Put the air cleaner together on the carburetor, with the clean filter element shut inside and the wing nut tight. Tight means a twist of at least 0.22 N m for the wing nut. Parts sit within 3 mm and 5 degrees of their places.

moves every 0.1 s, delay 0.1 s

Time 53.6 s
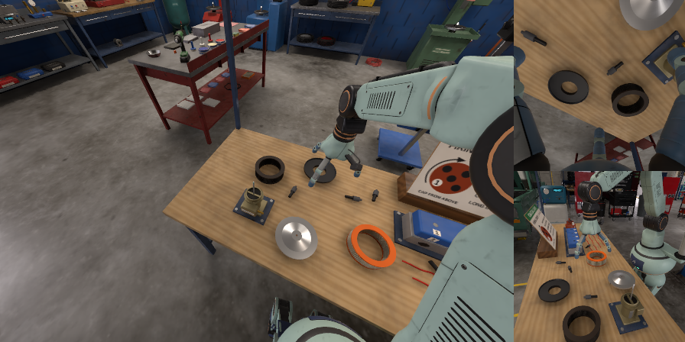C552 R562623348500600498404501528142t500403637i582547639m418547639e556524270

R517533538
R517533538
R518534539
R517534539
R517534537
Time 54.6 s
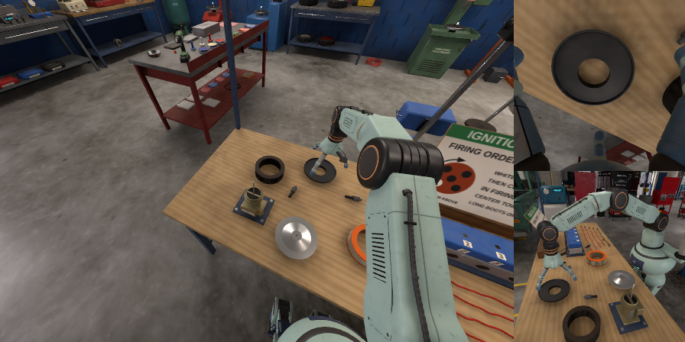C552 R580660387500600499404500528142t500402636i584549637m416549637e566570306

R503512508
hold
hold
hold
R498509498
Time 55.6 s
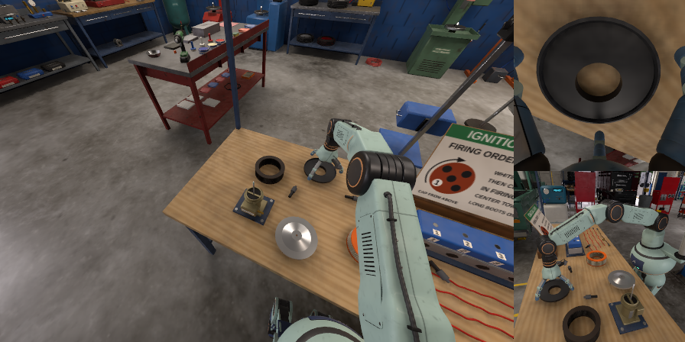C552 R581674390500600500404500528142t500402636i584549637m416549637e566581310

R500506500
R500502500
hold
hold
Rt500506505i494497505m506497505
Rt500512508i489494508m511494508
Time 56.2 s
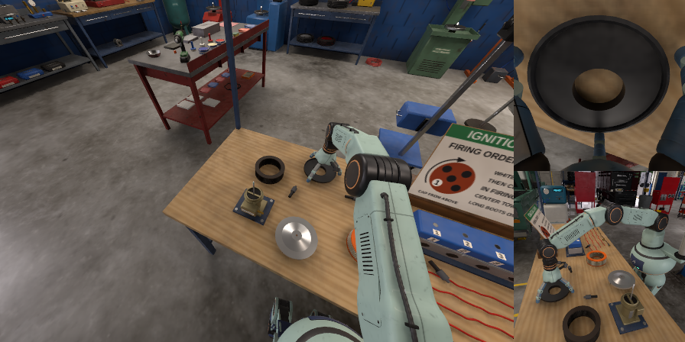C552 R581678390500600500404500528142t500402636i584549637m416549637e566583310

Rt500513508i489493508m511493508
Rt500512506i489493506m511493506
Rt500501500i495497502m505497502
R500501500t500511504i482489507m518489507
Rt500521506i469482509m531482509
Rt500525507i465480509m535480509
Ri466480508m534480508
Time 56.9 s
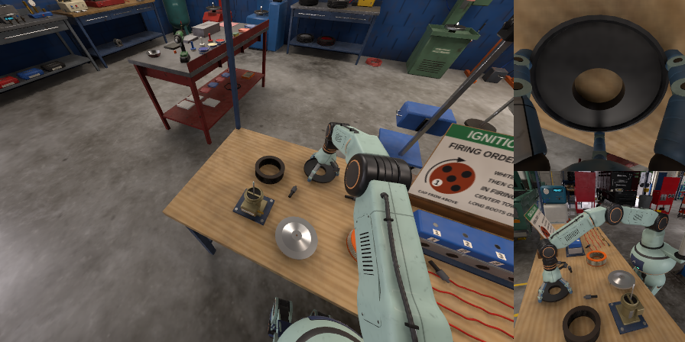C552 R581677390500600500404500528142t500413643i575543643m425544643e566583310

hold
hold
R500494500
R499485499
R496474498501500500500
R491465495
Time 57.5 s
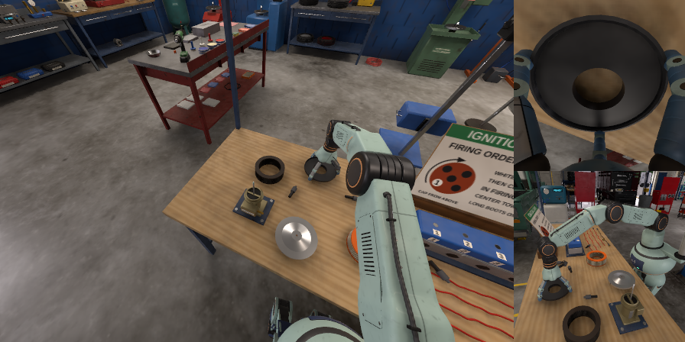C552 R581674389500600500404500528142t500413643i574543644m426543644e566581310

R481460489
R471460483
R463463478
R460468476
R458470476
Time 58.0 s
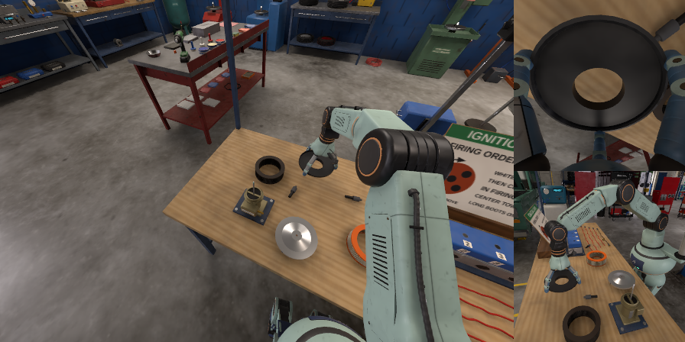C552 R567654382500600501404500528142t500413643i574543644m426543644e560559302

R458470476m532480508
R458470476
R458469476
R457469476
R458470477
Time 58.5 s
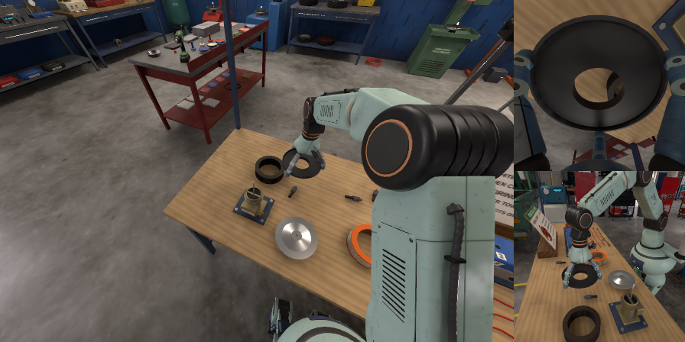C552 R544638369500600501404500528142t500413643i574543644m426543644e550541290

R457472476
R456475475499500501500
R455481474
R453486473
R452492473
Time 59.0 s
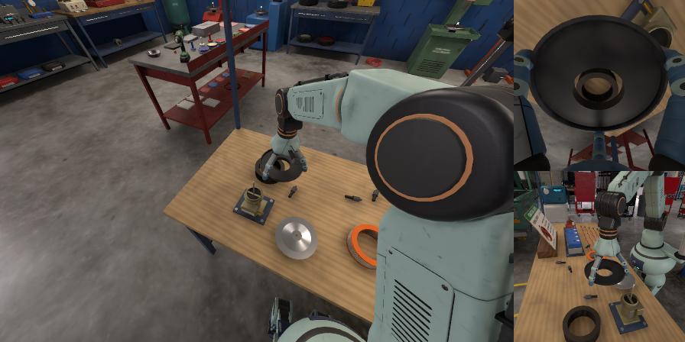C552 R520625355500600501404500528142t500413643i574543644m426543644e542530278

R451499473
R456513476
R463525479
R476535486499500501500
R488539493t500525507i468480508m531479508
